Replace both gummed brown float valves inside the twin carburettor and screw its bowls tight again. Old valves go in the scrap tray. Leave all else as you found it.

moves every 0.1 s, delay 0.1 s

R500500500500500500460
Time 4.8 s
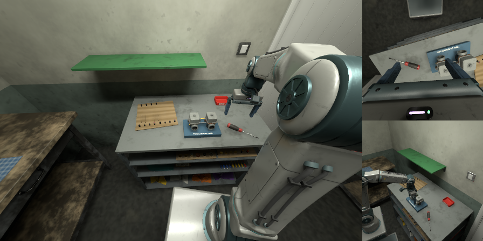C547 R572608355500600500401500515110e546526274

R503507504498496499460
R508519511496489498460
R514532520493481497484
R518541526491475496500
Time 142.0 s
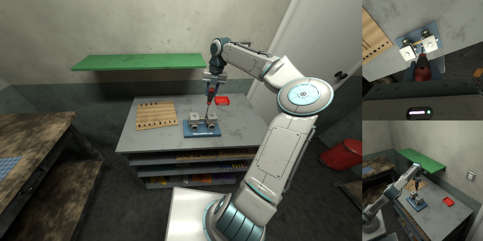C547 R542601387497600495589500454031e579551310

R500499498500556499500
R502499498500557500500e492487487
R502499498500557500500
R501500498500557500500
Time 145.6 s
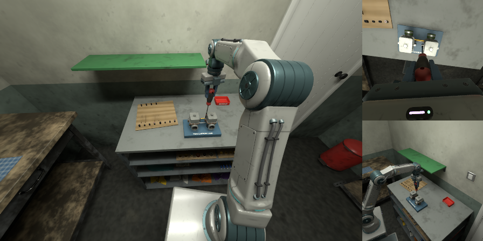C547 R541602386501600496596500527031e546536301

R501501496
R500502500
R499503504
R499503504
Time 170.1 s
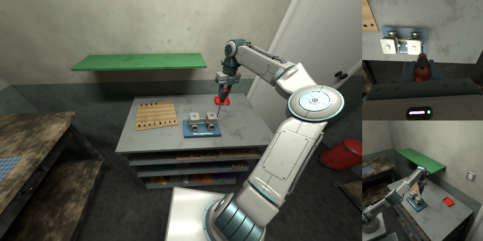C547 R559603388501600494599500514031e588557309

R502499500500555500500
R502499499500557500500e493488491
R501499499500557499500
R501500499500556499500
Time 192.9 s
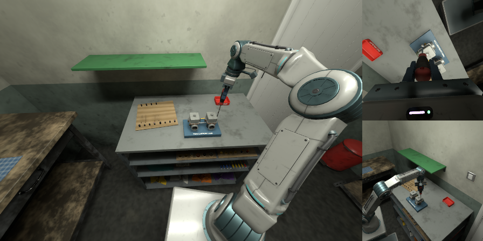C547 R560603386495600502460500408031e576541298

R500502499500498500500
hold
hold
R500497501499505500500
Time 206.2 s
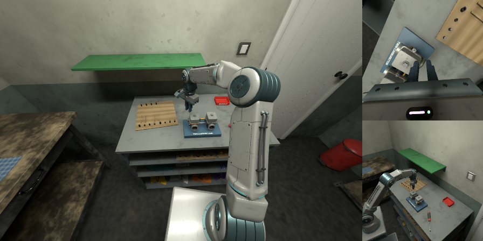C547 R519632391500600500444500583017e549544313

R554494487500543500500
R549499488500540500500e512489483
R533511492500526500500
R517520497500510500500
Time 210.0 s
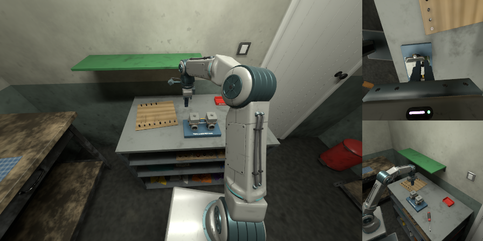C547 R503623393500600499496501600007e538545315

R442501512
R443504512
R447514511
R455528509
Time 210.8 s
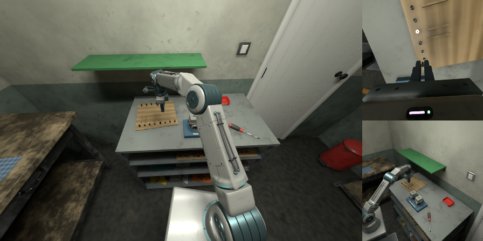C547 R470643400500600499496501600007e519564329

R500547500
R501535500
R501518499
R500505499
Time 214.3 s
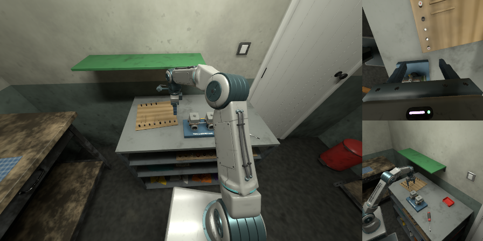C547 R494635396499600500496500600080e533552322

R561492490
R561492490e529485481
R561492490
R562492490
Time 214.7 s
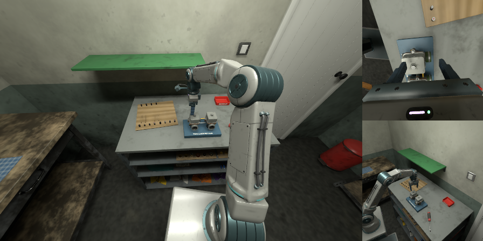C547 R521631391499600500496500600080e545544313

R560494490
R559497490500500499500
R548506492
R528517495
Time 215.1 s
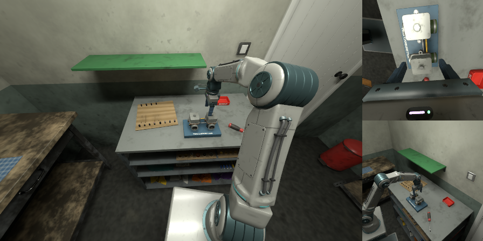C547 R548630386500600500496500600080e556539305

R510519498
R502511500
hold
hold
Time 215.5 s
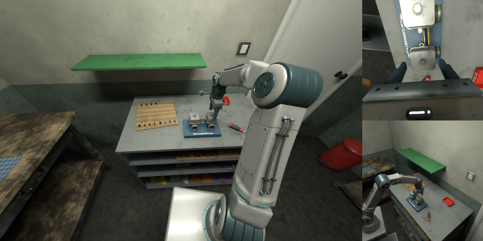C547 R551635386500600499496501600080e557540306

R499506500
R499511501e504504504
R500515501
R501515500
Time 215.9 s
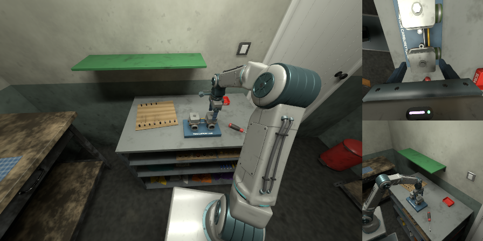C547 R550638386500600500496500600080e558541307

R500514500
R499512500
hold
R500502500
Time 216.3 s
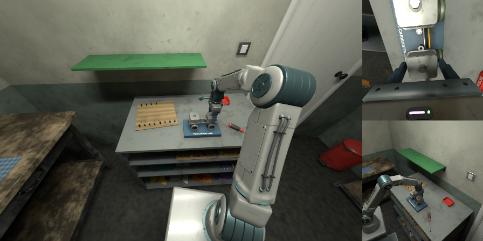C547 R550644386500600499496501600080e558543309

hold
R500500500500500500460
R500500500500500500460
R500500500500500500460
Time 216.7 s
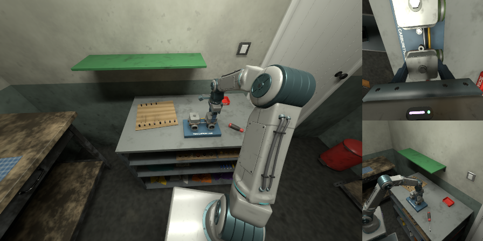C547 R550644386500600499496501600065e558543309

R500500500500500500490
R500500500500500500490
R500500500500500500490
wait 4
R500496500
R500491500
R500482499
R500476499
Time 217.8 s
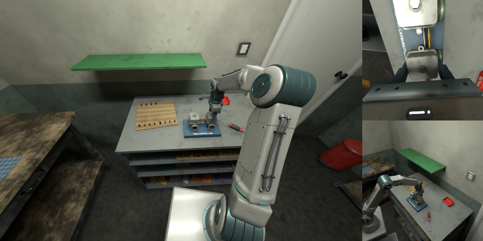C547 R550642386500600499496501600065e558542308

R500477500
R499481500
R496480500
R488477498
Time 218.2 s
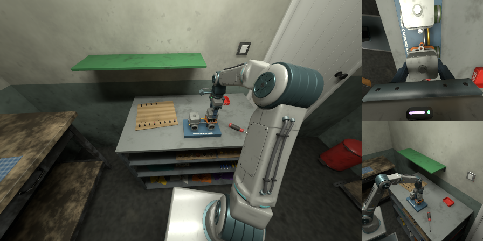C547 R550633386500600499496501600065e557540305

R470483494
R453492492
R444497491e483497498
R442499490e483498500
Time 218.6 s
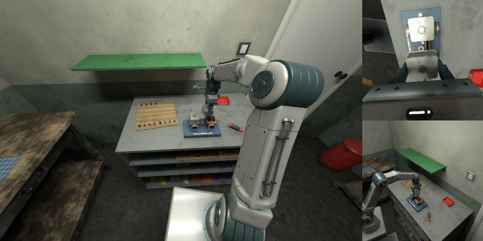C547 R538627384500600500496500600065e552537303

R442499489e482499502
R442500489
R442501490
R444504491500501500500
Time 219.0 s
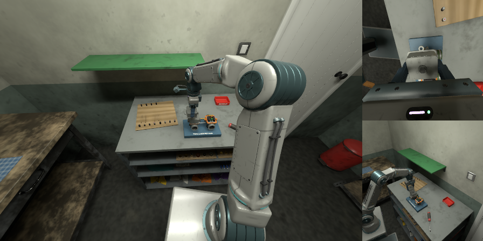C547 R514626380501600499496501600065e544537303

R449516491
R457531492
R474545496
R489554499
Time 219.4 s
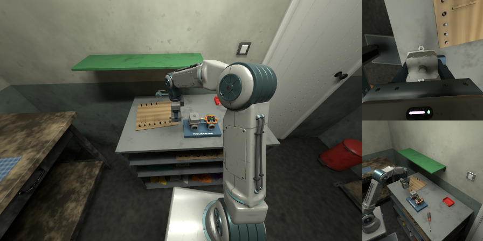C547 R490636376501600499497501600065e534542310

R498557500e496519523
R500555499e497520523
R501546499
R500534500
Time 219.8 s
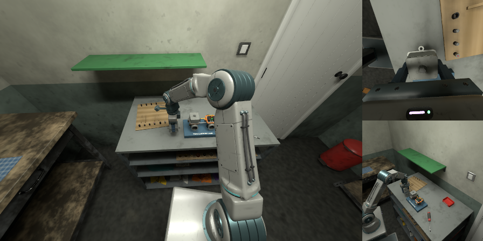C547 R489657376501600499497501600065e532548318

R500518500
hold
hold
hold
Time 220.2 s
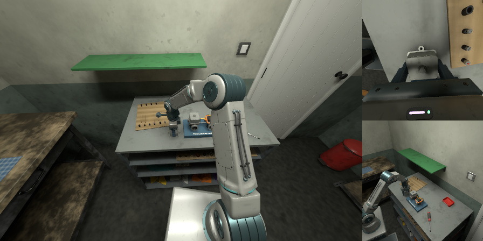C547 R489667376501600500497501600065e530552321

R500502500
R501504500
R501505500
R500504500
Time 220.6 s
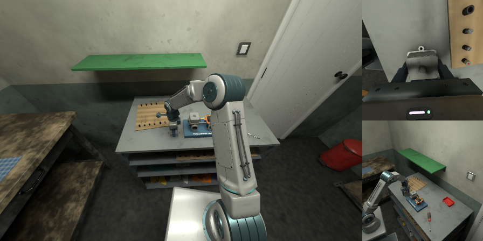C547 R489667376501600499497501600065e530552322

R500504500
R500503500500500500515
R501502500
hold
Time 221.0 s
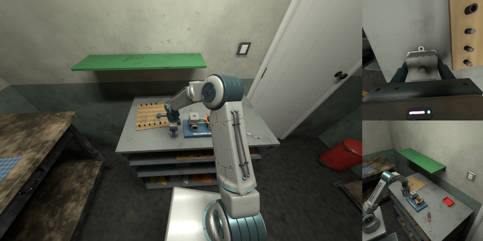C547 R489669376501600499497501600080e530553323

hold
hold
hold
R500490500
R500479500
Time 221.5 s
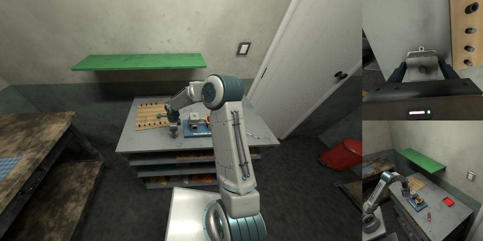C547 R489668376501600499497501600080e530553322

R500468499
R500461499
R501452500e510482481
R504446501500498500500
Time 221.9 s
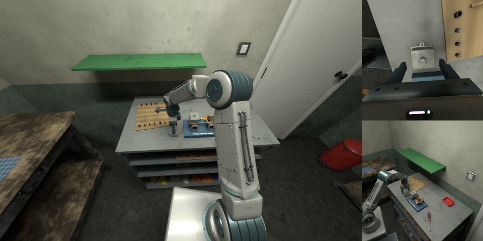C547 R489655375501600500497500600080e532548317

R514451503500492500500
R524461504500485500478
R536475506499474500500
R543485507499465500500
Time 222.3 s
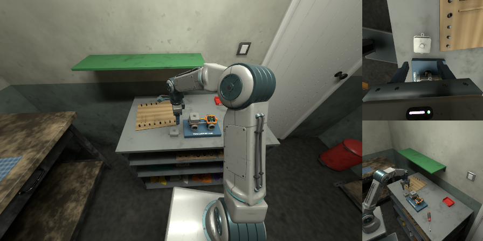C547 R496635377500600500481500598058e537541309

R549493508500462500500
R552496508500461500500e532499496
R554497508500460500500e534502497
R554497509500460500500
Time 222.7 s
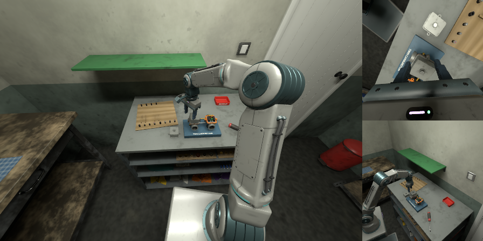C547 R520632381500600500426500567058e553540306

R553496509500460500500
R552497508500460500500
R550502507499461500500
R544507507500465500500
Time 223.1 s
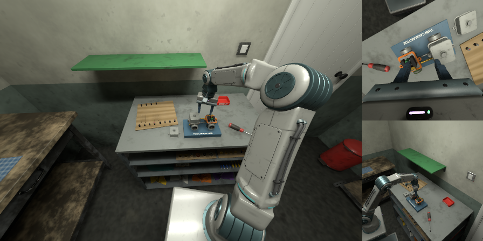C547 R540631383500600500403500522058e562541305

R528515505500478500500
R513520502e512509507
R503515501
R501505500
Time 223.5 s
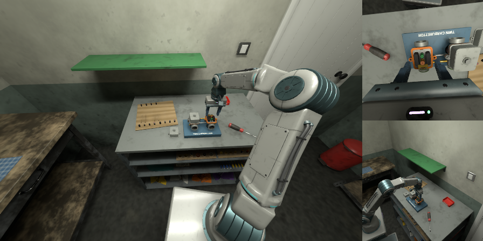C547 R550638385499600499400499496058e571545306

hold
hold
R500505500
R500510500500500499500
